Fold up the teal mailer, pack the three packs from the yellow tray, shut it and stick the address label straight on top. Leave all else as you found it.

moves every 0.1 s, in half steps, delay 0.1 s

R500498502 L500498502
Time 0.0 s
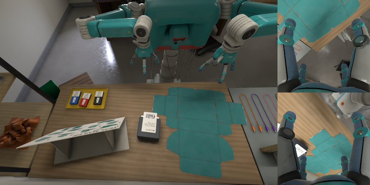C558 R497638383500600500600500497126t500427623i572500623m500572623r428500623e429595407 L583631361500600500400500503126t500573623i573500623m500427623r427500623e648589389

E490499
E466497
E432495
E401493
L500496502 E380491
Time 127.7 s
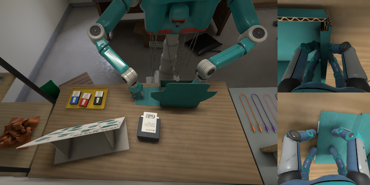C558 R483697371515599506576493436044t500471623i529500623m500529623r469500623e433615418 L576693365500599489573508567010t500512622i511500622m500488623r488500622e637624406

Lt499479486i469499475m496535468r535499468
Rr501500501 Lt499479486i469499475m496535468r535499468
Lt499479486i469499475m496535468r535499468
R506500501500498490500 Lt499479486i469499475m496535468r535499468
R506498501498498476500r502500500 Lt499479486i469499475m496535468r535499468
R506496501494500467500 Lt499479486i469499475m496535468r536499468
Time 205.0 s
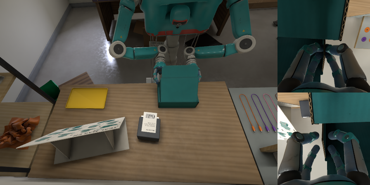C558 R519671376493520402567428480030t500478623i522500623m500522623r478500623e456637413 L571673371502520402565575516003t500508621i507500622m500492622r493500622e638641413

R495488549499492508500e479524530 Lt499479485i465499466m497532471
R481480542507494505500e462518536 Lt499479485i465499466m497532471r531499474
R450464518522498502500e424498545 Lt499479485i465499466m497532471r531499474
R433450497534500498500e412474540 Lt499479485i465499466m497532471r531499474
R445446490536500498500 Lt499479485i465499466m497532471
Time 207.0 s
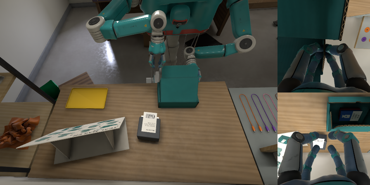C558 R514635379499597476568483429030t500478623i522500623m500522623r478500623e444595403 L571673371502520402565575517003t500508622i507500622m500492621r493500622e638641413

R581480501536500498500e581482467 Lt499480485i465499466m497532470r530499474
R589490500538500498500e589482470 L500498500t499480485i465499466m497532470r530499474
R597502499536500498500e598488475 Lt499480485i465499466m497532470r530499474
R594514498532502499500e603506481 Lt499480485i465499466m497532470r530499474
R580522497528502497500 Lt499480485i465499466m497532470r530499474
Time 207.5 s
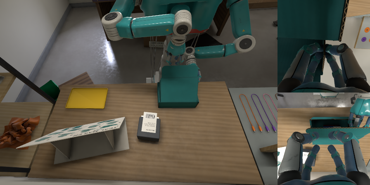C558 R537632380500599511568508427030t500478623i522500623m500522623r478500623e468588394 L571674371502520402565575516003t500508622i507500622m500492621r493500622e638641413

R554530500520500498500 Lt499480485i465499466m496532470r530499474
R526530501 Lt499480485m496532470r530499474
R508524501 Lt498480485m496532470r530499474
Lt498480485m496532470r530499474
Lt498480485m496532470r530499474
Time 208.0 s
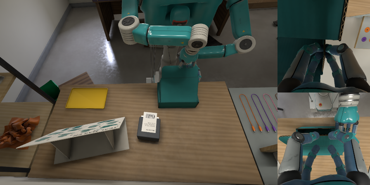C558 R550639380501597526568519429030t500478623i522500623m500522623r478500623e482593393 L571674371502520402565574516003t500508621i507500622m500492621r493500622e638641413

R500498502 Lt498480485m496532470r530499474
Lt498480485m496532470r530499474
Lt498480485m496532470r530499474
Lt498480485m496532470r530499474
Lt498480485m496532470r530499474
R500500500 Lt498480485m496532470r530499474
Lt498480485m496532470r530499474
R500498502 Lt498480485i466499466m496532470r530499474
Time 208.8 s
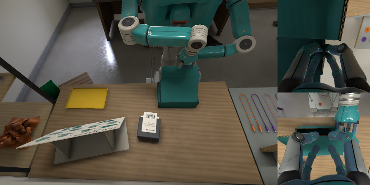C558 R550639380501597525568518429030t500478623i522500623m500522623r478500623e482594393 L571674371502520402565575516003t500508621i507500622m500492621r493500622e638641413

Lt498480485i466499466m496532469r530499474
R500498504 Lt498480485i466499466m496532469r530499474
R502508514498498500500 Lt498480485i466499466m496532469r530499474
R501520524494496501500 Lt498480485m496532469r530499474
R501522526492496501500 Lt498480485m496532469r530499474
R501518524494498499500 Lt498480485m496532469r530499474
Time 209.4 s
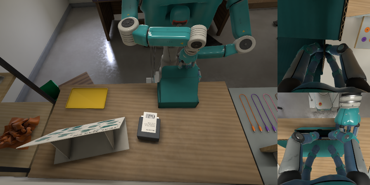C558 R550642382500597524569517429030t500478623i522500623m500522623r478500623e481595393 L571674371502520402565575516003t500508621i507500622m500492621r493500622e638641413

R500510516 Lt498480485m496532469r530499474
Lt498480485m496532470r530499474
Lt498480485m496532470r530499474
Lt498480485m496532470r530499474
Rm500499499 Lt499483489i470499475m498527478r525499481
Lt499493496i487500492m498512493r511500494
L500494500t500501500i501500500m500499500r499500500
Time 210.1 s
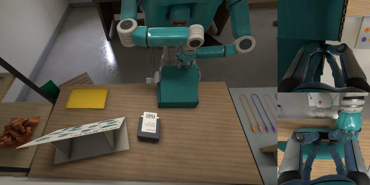C558 R550645385501598521569515429031t500478623i522500623m500522623r479500623e480597393 L571674371502520402565574516003t500508622i507500622m500492621r493500622e638642413

Rr499500500 Lt500502500i502500500m500498500r498500500
Lt500503500i503500500m500497500r497500500
Rm500501501r499500500 Lt500503500i503500500m500496500r496500500
Lt500512500i514500500m500487501r486500500
Lt500514500m500485501r485500500
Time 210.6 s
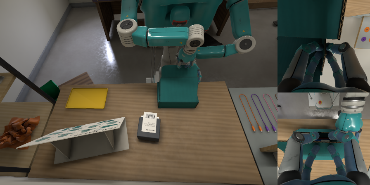C558 R550645385501598521569515429029t500478623i522500623m500521622r478500623e480597393 L571673371502520402565574517010t500512622i510500623m500489622r489500623e638641413

Lt500513500m500491501r489500500
Lt500504501r496500501
Rm500501501 Lt500499501
hold
Rm500502501 L500496502t500498500
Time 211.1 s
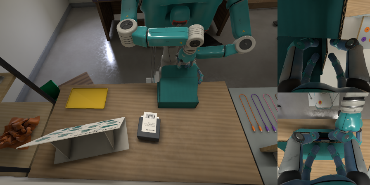C558 R550645385501598521569515429030t500478623i522500623m500521623r478500623e480597393 L571673371502520402565574517035t500525623i523500623m500477623r477500623e638641413

L501492508
L504490516
L505490526
L506490536
L507490544e509520527
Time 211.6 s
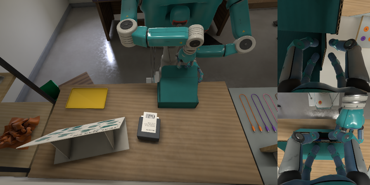C558 R550645385501598521569515429030t500478623i522500623m500521623r478500623e480597393 L571672374502520402564575517033t500523623i523500623m500477623r477500623e639642413

L507488547e514530539
Rm500502500 L506490536e509522527
hold
hold
Rm500501500
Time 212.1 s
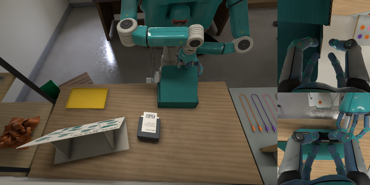C558 R550645385501598521569515429031t500478623i522500623m500522623r478500623e480596393 L573670383502520402565575517033t500523623i523500623m500477623r477500623e641647419

L502496502502500500500t500503500i503500500m500497500r496500500
L518492498512504503500t500512500i512500500m500488500r488500500e533496508
L538486494525508505500t500520500i520500500m500480500r480500500e566490517
Rm500499500 L547484493533510508500t500520500i521500500m500479500r479500500e578476516
L547482493533510508500e577458506
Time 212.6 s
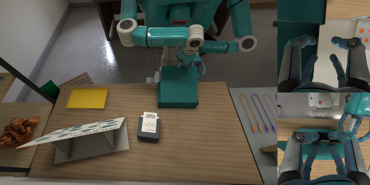C558 R550645385501598521569515429031t500478623i522500623m500523623r478500623e480596393 L577669382499530405564574522052t500533623i532500623m500468623r468500624e648645421

L545484491533510508500
R500500504498500500500 L541486489533510506500i503500500
R501506510494500501500 L535490488533510506500
R500516518488500501500m500499501 L529494485535510508500
R498522522484500502500 L520498484535510508500
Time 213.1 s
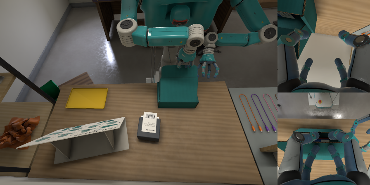C558 R550645386501598519569513429030t500478623i522500623m500522623r478500623e479596393 L588667379487557419561569539079t500546623i546500623m500454623r454500623e667632422

R500524522484500502500 L514502484533510508500
R500528522482500500500 L508506483535510508500e521448490
R501530524482500500500 L502506482535512508500
R499532524482500500500 L498508480535512508500
R501534524482500500500 L496512480535510506500
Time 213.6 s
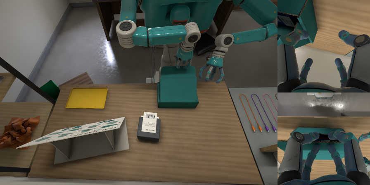C558 R550653391500600503569502428030t500478623i522500623m500522624r478500623e478599393 L591669375475578443561558554079t500546623i547500623m500454623r453500623e674618420

R500534522482500502500m500500499 L492514479533510506500
R500534520482500502500 L490516479533510508500
R500532518482500500500 L490516479535510508500
R500532516484500500500 L489516477535510508500
R500532514484500500500 L489516477535510508500
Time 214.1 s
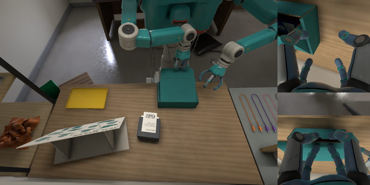C558 R550662396500599486569490428030t500478623i522500623m500522623r478500623e479603394 L589674369465590473563544565079t500546623i547500623m500454623r453500623e671612415

R499530512484500502500 L490516479533510508500
R501518510490500501500 L490510485525508505500
Rm500499500 L493506491517506504500
hold
R500498502
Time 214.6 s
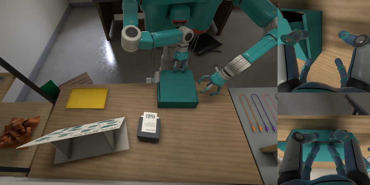C558 R551669398499597475569483430030t500478623i522500623m500522623r478500623e481606394 L586678364458591500565530569079t500546623i547500623m500454623r453500623e663614409

hold
hold
L484512498500504500500
L471526493500506500500e466512484
L475526495
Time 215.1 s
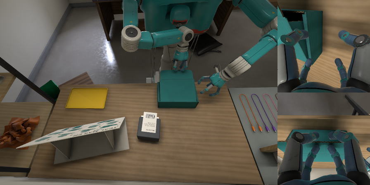C558 R551669398499597476569483430030t500478623i522500623m500522623r478500623e481606394 L585679364458591501566530569079t500546623i547500623m500454623r453500623e661615409

L488516499
L496514502
Rm500499500 L498514502
L500514502
hold
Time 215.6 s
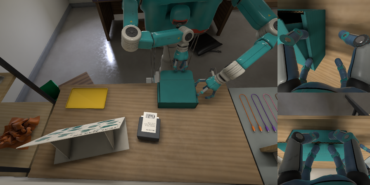C558 R551669398499597476569483430030t500478623i522500623m500522623r478500623e481606394 L582683363457590502567531567080t500546623i547500622m500453623r453500623e657617407

Lm500500501
hold
R498504500498500500500 Li499500502
R498530504488502501500
R499558506478506500500
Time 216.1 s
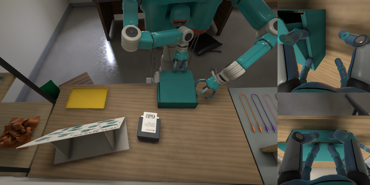C558 R550670398499597474569481430030t500478623i522500623m500521623r478500623e481606394 L582683363456590502567532567079t500546623i547500623m500454623r453500623e658618408

R498564504472506501500 Lm500499501
R498556500468502501500
R500546496468500501500e533526510
R499540492468500501500 Li498500501
R499538488470500503500
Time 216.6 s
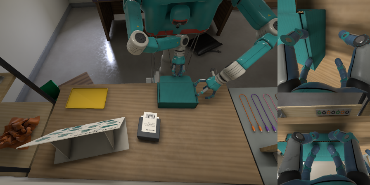C558 R550685398497586448567463436029t500478623i522500623m500520623r478500623e488615397 L582683363456590502567531567080t500546623i547500623m500453623r453500623e658618408

R498536482472500503500m500501501
R498530478478500500500m500502501
R498526482482500500500
R499522510490500501500
R500520538
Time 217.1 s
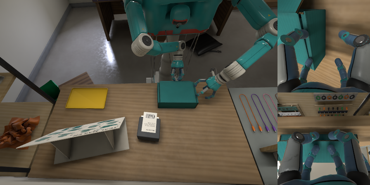C558 R550692394497572430568450446029t500478623i522500623m500521623r478500623e494621400 L582683363456590502567531567080t500546623i547500623m500453623r453500623e658618408

R500510538m500502501e517516510
R501496526 Li497500501
hold
R500496504m500499500
Rm500499500
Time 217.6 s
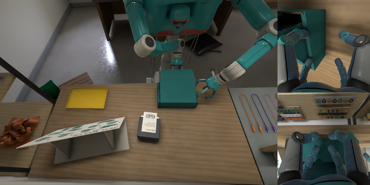C558 R550694402497572431568451446031t500478623i522500623m500522624r478500623e497625402 L582683363456590502567531567080t500546623i547500623m500453623r453500623e658618408

hold
Lm500499500
hold
R500500498
hold
Li496500501
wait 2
R499464508512500499500
R500434516524500499500
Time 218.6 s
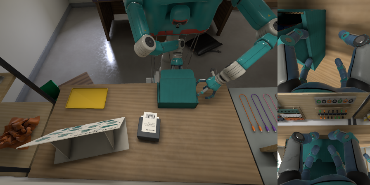C558 R551694402496572431568451445030t500478623i522500623m500522624r478500623e498625402 L582683363456590502567531567080t500546623i547500623m500453623r453500623e658618407

R500428516530500499500
R501436512530500499500e472462481
R500434504530500499500e470458481
R500434496530500499500e466460484
R499450492522500498500
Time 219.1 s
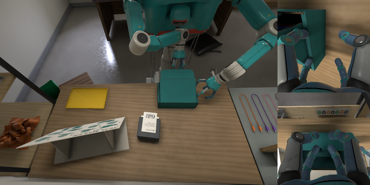C558 R551677406497588452568466435030t500478623i522500623m500522624r478500623e490615397 L582683363456590502567531567080t500546623i547500623m500453623r453500623e658618407

R499468494514500498500 Li495500501
R500484496
R500494498502500500500
hold
hold
